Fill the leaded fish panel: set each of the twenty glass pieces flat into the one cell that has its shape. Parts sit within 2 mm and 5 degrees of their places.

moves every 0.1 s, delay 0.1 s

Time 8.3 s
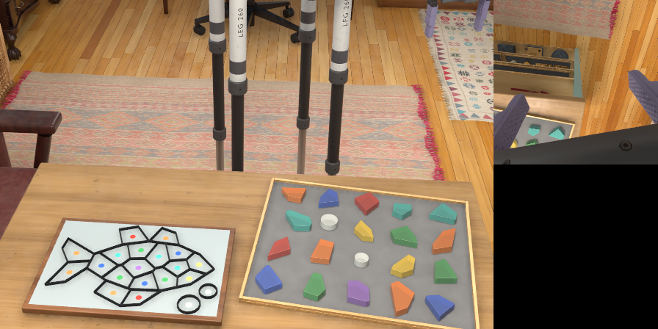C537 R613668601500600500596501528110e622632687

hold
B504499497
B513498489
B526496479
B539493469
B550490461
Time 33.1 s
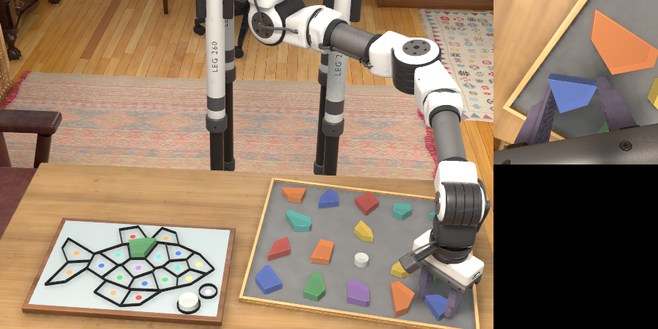C537 R584731458500600500434500575045e582661547

hold
hold
R500500500500500500490
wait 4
R500494500
R500487500
R497480500500499500500
R490478501500497500500
R477479502500494500500
R463484504500490500500
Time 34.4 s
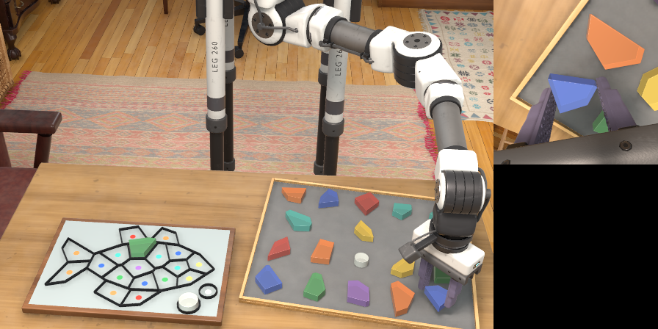C537 R581723459500600500432500573045e582656548

R448489505500487500500
R439493505500484501500
R434496505500483501500
R434498506500483500500
R433500506500483500500e485499486
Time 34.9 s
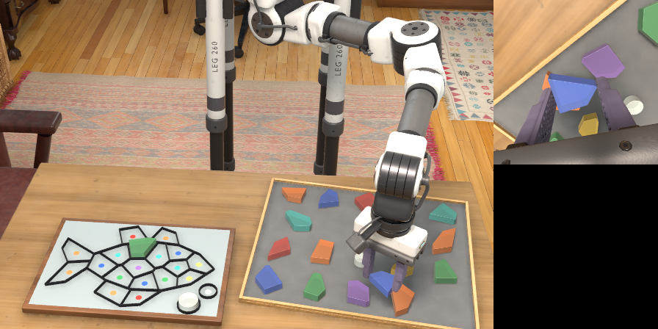C537 R552718461500600500415500552045e578650545

R433500506500482501500e482499484
R433500506500482501500
R434500506500482500500
R434500507500483500500
R434500507500483501500
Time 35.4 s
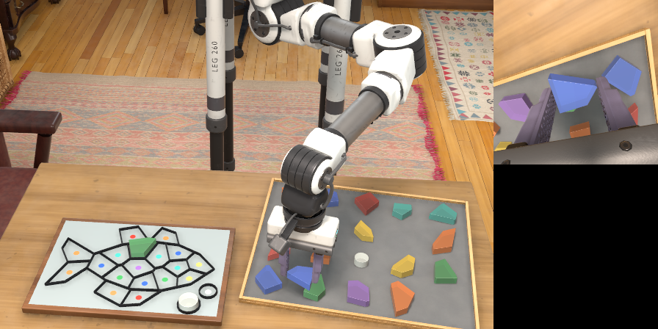C537 R516718464500600501403499523045e566649535

R433501506500482501500
R433502506500482500500
R433503506500483500500
R434505506499483500500
R436507506499483500500
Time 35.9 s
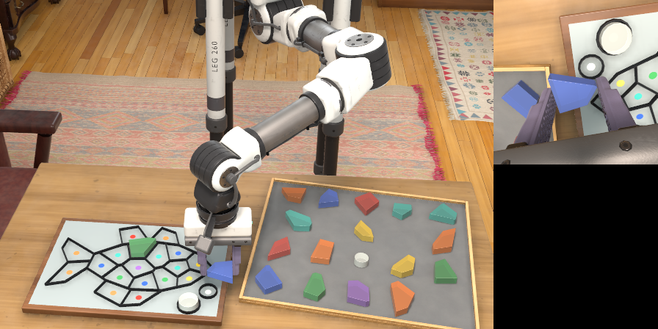C537 R481719467499600501400499491045e545649525

R440507505500484500500
R449506504500487501500
R460505504499490501500
R476504503499493500500
R487503501500496500500
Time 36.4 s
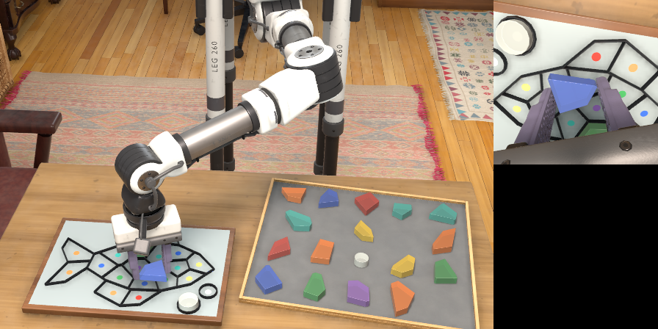C537 R454723469498600501406499467045e526651520

hold
hold
hold
R499503501
R499506502
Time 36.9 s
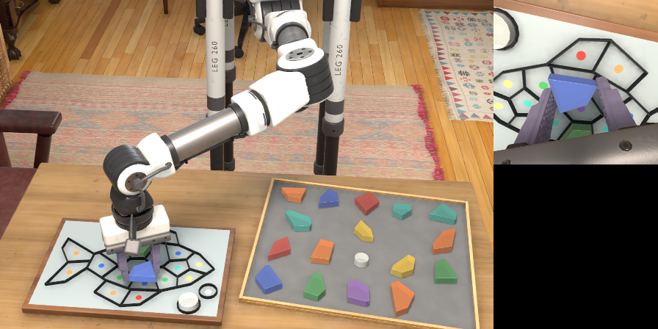C537 R452723469498600501406499465045e525652520

R499509502
R500509500
R500508500
R500506500
R500504500
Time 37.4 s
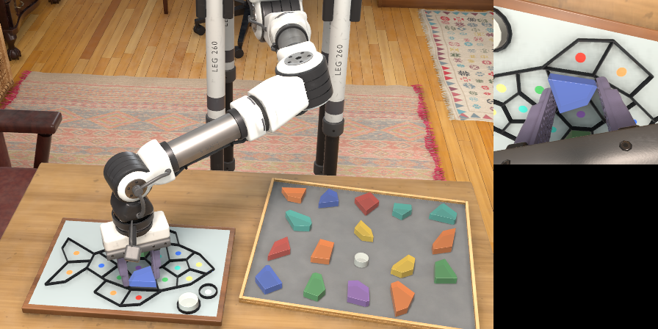C537 R452728469499600501406499465045e525654520

R500503500
hold
hold
R500501500500500500510
R500501500500500500506
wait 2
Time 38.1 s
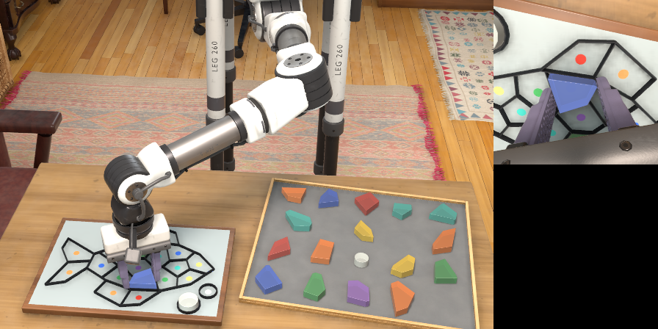C537 R452729469499600501406499465045e525654520

hold
hold
R500498500
R500493500
R501487500
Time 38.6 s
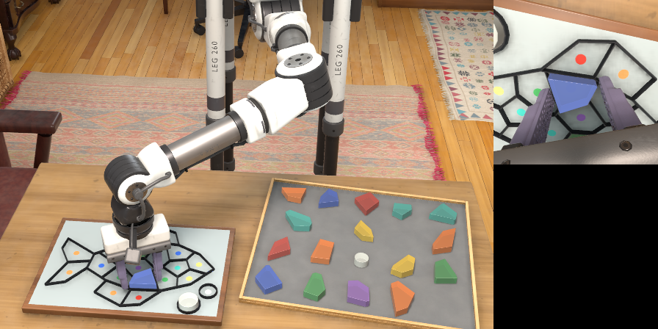C537 R452728469499600501406499465051e525654520

R504483501500501500500
R510482502500502500483
R523488503500504500500
R537494505500506500500
R551496507500508500500
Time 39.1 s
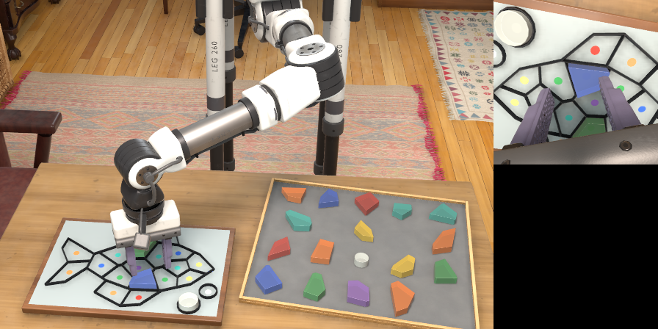C537 R461721471499600500404499470035e534649522

R560496509500510500500
R565497510500511500500
R566499511500511500500
R566500511501511500500
R566500510501511500500
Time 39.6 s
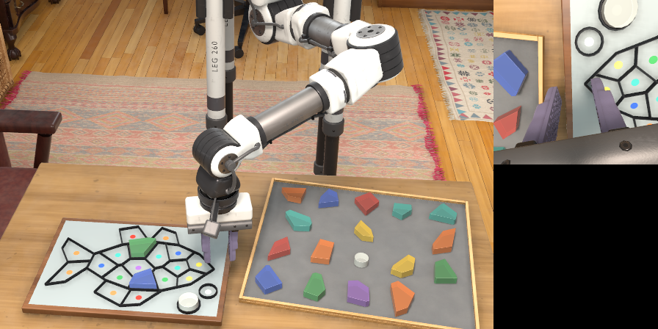C537 R495720477498600500401498489034e563646534

R566501510501511499500
R566502510500511499500
R566504510500511499500e539505535
R566505510501511500500
R564506510501511500500
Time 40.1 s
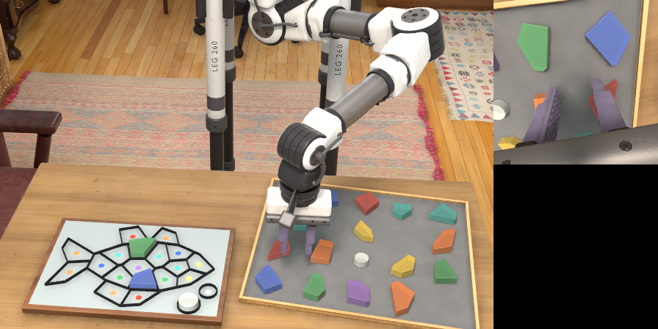C537 R529721482499600500401499510034e584647552

R560506510500510499500
R550506508500508499500
R539506506500506500500
R525505503500504500500
R513503502
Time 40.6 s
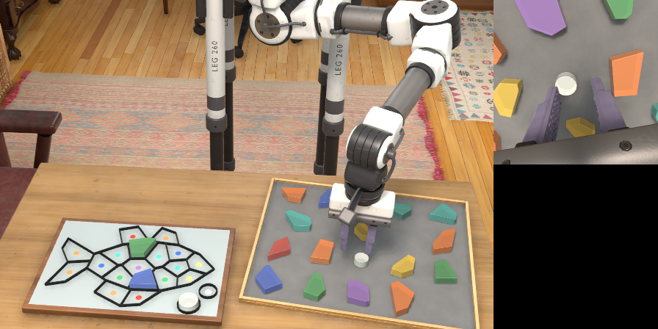C537 R553724486499600500403499523034e593649565

R505501501500501499500
hold
hold
hold
R499503499
R499507498501500500500
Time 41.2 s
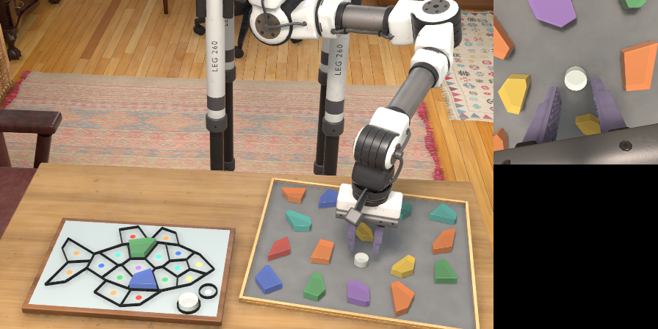C537 R555725487500600500403500524034e594649566

R499511498
R499512499
R500511500
R500508500
R500505500
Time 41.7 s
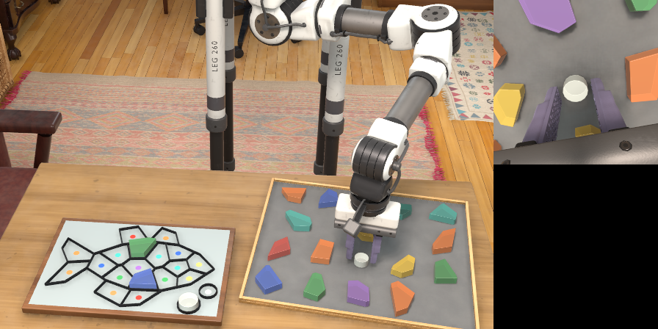C537 R554730486500600501403500524034e593652564

hold
hold
R500500500500500500483
hold
hold
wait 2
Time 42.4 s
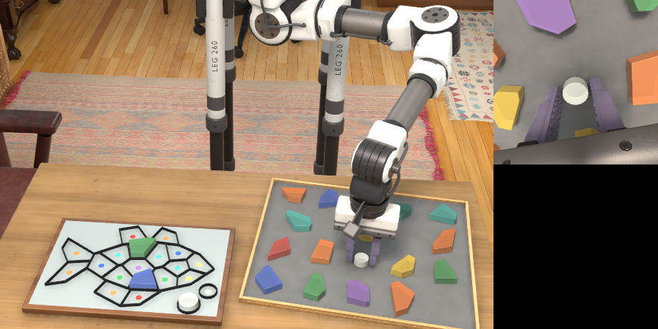C537 R554731486500600501403500524026e593652564

hold
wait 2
R500494500
R500487500
R497481499
R491479497
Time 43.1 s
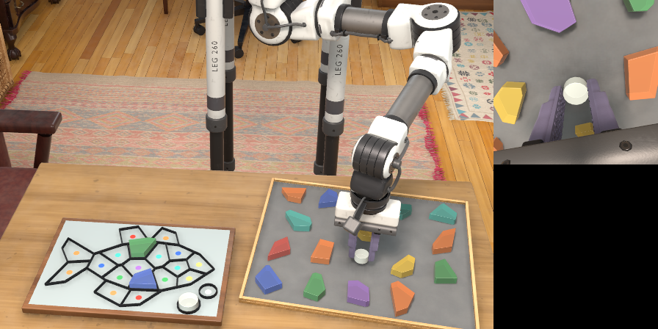C537 R554726486500600500403500524025e593649564

R477481494
R464485490
R451490486
R442493483
R437497482
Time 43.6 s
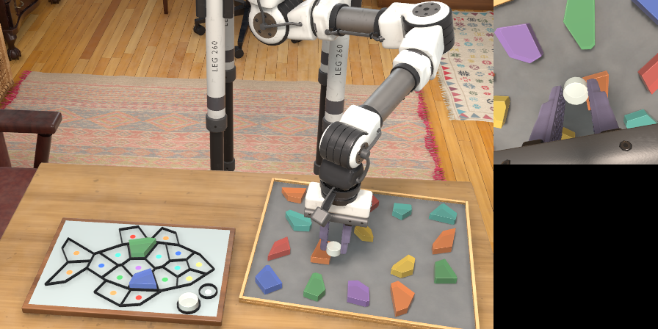C537 R533719480500600501403500524025e584646552

R436501482499499501500
R436504483
R437506483
R439507483
R442507484
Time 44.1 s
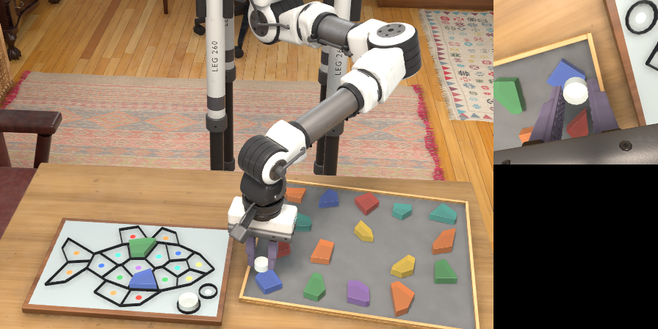C537 R503721471499600501403499523025e567648537

R451506487
R462505490
R477504493
R488503496
R496502498
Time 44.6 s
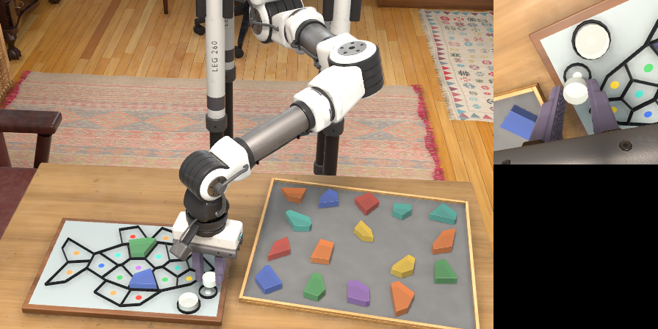C537 R483723465499600501403499523025e549651526

hold
hold
hold
R500502500
R500505499
R500508499501501500500
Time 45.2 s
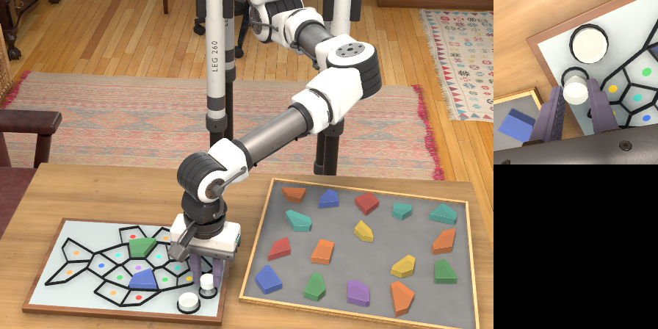C537 R483725465499600500403499523025e548652525

R500509500
R500507500
R500506500
R500504500
R500503500
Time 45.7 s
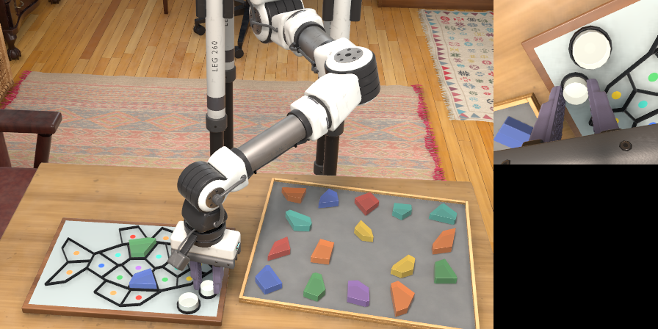C537 R482728465499600501403498524025e547655525

hold
hold
R500501500500500500510
R500501500500500500505
hold
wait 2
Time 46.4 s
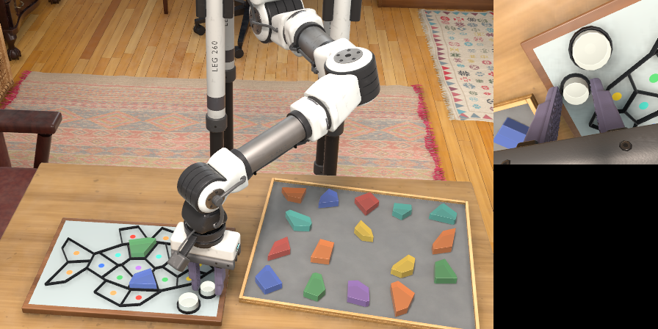C537 R482729465499600501403499524032e547655525

hold
R500496500
R500490500
R502485501
R505482501500502500500
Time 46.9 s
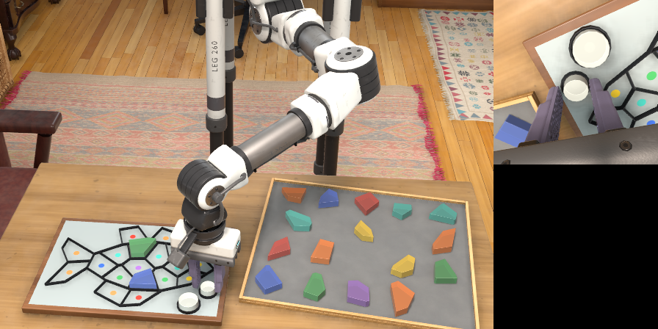C537 R483725465499600501403498524030e548653525

R514485503499505500527
R526493507499509500500
R538500510500513500500
R546502511500516500500
R545503511500516500500
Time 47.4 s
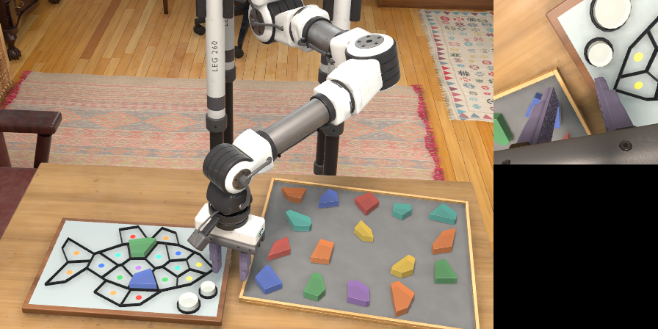C537 R498722469499600500409499542056e561650532

R539505510500514499500
R527506508500510499500
R516506505500506500500
R508503502500503500500
R503501500
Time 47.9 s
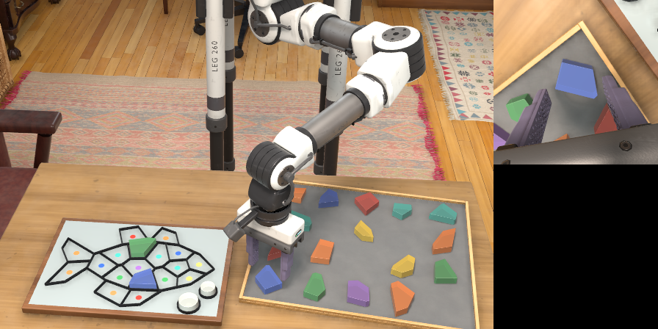C537 R511724473499600499417500556057e570650538

hold
hold
R500504500501500500500
R499508500501500499500
R499511500
R499512500
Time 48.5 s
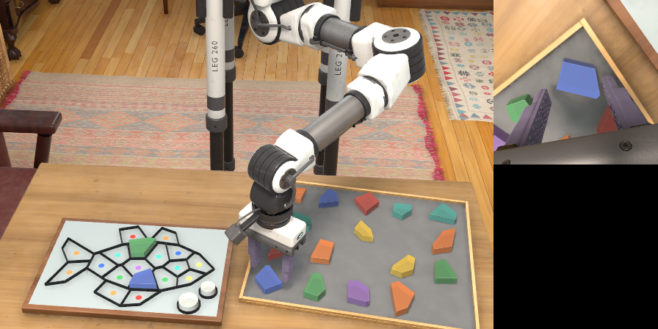C537 R511726472500600500417500556057e570652538

R500512500
R500509500
R500505500
hold
hold
